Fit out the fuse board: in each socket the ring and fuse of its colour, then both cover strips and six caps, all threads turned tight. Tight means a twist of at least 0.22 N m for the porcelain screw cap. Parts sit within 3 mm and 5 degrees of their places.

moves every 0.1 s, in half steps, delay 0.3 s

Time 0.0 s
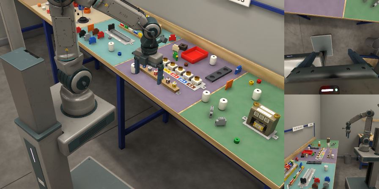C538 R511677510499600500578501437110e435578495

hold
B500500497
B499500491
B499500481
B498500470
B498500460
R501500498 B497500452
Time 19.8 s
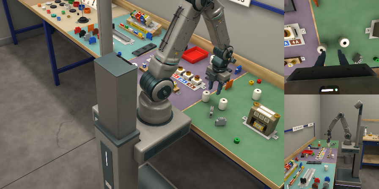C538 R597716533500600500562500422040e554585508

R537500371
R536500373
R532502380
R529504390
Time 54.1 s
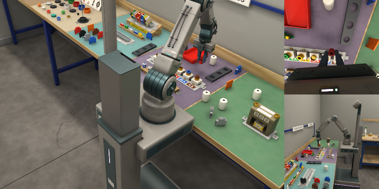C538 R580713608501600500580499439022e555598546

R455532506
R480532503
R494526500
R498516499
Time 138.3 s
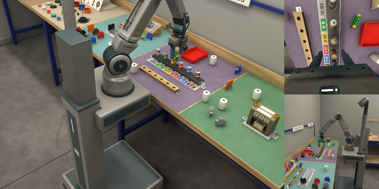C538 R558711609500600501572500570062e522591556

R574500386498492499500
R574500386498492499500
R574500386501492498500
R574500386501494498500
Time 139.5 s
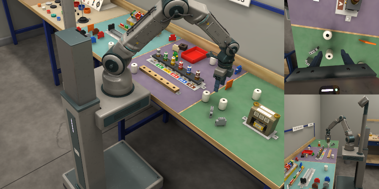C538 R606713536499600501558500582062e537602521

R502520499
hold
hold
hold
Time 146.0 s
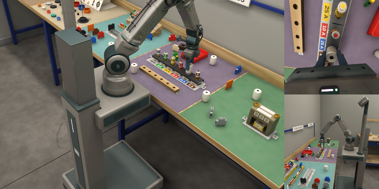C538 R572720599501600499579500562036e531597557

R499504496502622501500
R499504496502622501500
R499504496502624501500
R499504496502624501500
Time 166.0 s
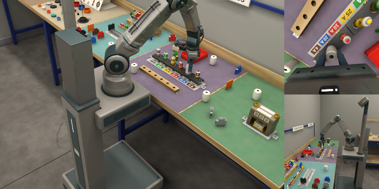C538 R572721599500600499533501594036e536599551

R499502504502618501500
R499502504502618501500
R499502504500618500500
R499502504500620500500
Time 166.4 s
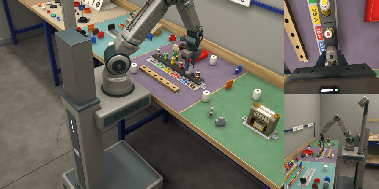C538 R572721599500600499589500545036e531597559

R499502504500620500500
R499502504502618501500
R499502504502618501500
R499502504500618500500
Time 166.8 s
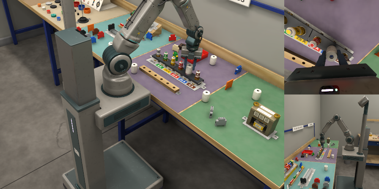C538 R572722599500600499587500450036e526596566

R499504502500618500500
R499504502500620500500
R499504502500620500500
R499504502500618500500
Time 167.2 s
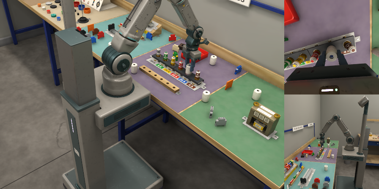C538 R572722599500600499518499402036e522596573

R499504502500618500500
R499504502501620498500
R499504502501620498500
R499504502501618498500
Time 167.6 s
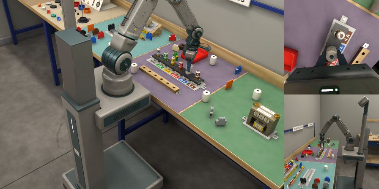C538 R572722599500600499436499423036e518597580

R500504500502618499500
R500504500501616498500
R500504500501596498500
R500504500501572498500
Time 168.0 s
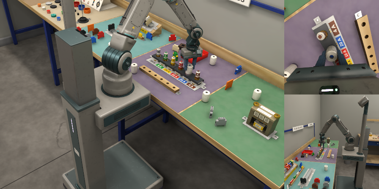C538 R572722599500600500400500500036e513599588

R500504500501552498500
R498502499500538500500
R500502500500524500500
hold
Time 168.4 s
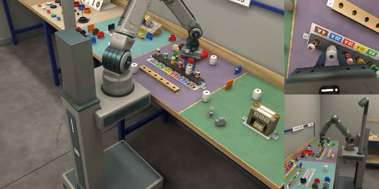C538 R572722599500600500410500543036e511601593

hold
R498502499500504500511
hold
hold
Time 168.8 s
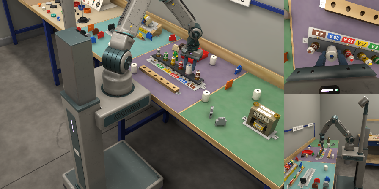C538 R572722599500600500414500551036e510602594

hold
R502496501498498499500
R500474500498488499500
R501454496500472500500
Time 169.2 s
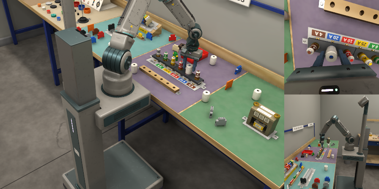C538 R572722599500600500415500553047e510602594

R507450475502438501500
R518462451500408500500
R524478430500394500500
R527490418500392500500
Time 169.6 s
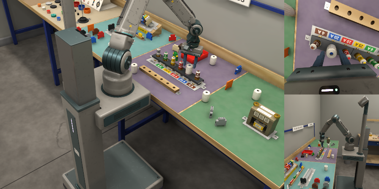C538 R573713596500600500402500521047e508597589

R530496411498392499500
R531498411498392499500
R529500413498392501500
R529500413499392502500
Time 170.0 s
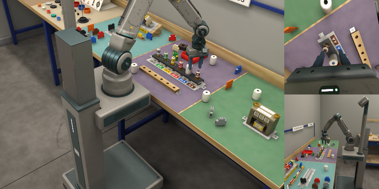C538 R578711581500600500411500454047e515592574

R529502413500390500500
R528502416500390500500
R522506429498392499500
R518512443498392499500
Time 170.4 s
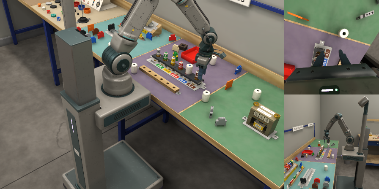C538 R585712560500600500482500402047e522592560

R513518460498390499500
R509522476498398499500
R503524488500432500500
R501524498500470500500
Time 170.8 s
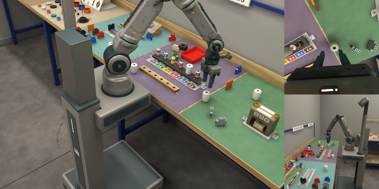C538 R589714549500600500550500414047e527593549

R500514500500490500500
hold
hold
hold
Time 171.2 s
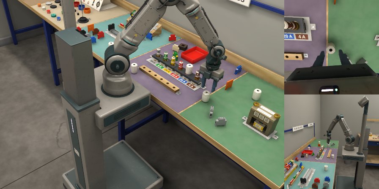C538 R589718548500600500575500434047e530595546

R497522503500502500507
R497542503
R499548504
R499538502
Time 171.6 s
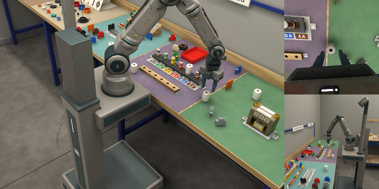C538 R589721548500600500575500434054e531595546

R498528499
R498522499
hold
hold
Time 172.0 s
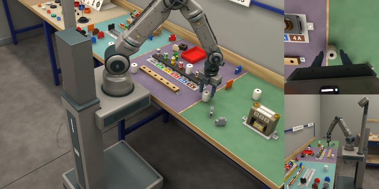C538 R589729548500600500575500434054e537599547

R500500500
hold
R500500500500500500460
R500498500500500500460
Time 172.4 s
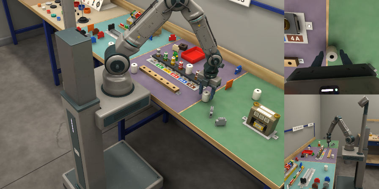C538 R589730548500600500575500434054e537600547

R500500500500500500460
R500500500500500500490
R500496500500500500490
R500472500500500500490
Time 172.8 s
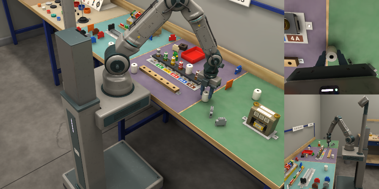C538 R589730548500600500575500434036e537600547

R502446501500496500500
R499426502500478500500
R498420506500456500500
R498422514498428499500
R496432528498408499500
